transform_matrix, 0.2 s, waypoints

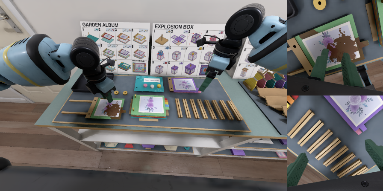R 556 -249 153, 0 0 -100, 87 -50 0, 107. L 482 179 91, 0 0 -100, -56 -83 0, 26. Base. Head 3 51. Camera 224 4 441, 63 3 -78, 5 -100 0
right matrix: 0.500 0.866 0.005 0.556 0.866 -0.500 0.002 -0.249 0.004 0.004 -1.000 0.153; gripper: 0.107
left matrix: 0.826 -0.564 0.004 0.482 -0.564 -0.826 0.000 0.179 0.004 -0.002 -1.000 0.091; gripper: 0.026
base: 0.000 0.000 0.000
head: 0.051 0.892

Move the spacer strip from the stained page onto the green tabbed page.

right matrix: 0.501 0.865 -0.004 0.555 0.865 -0.501 0.004 -0.248 0.002 -0.006 -1.000 0.152
left matrix: 0.999 -0.052 -0.003 0.474 -0.052 -0.999 0.005 0.265 -0.004 -0.005 -1.000 0.072
